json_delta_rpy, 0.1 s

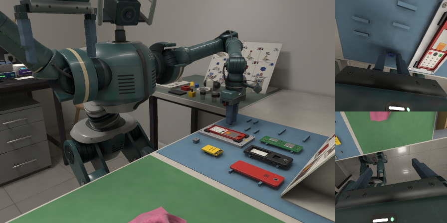R 311 -356 1140, 0 0 -100, 0 -100 0, 110. L 365 251 843, 0 0 -100, -1 -100 0, 28. Base. Camera 796 -591 1195, -63 70 -33, 74 67 0

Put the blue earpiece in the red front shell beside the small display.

{"left": {"position": {"x": -0.2, "y": 0.0, "z": -0.4}, "grip": 0.12}}
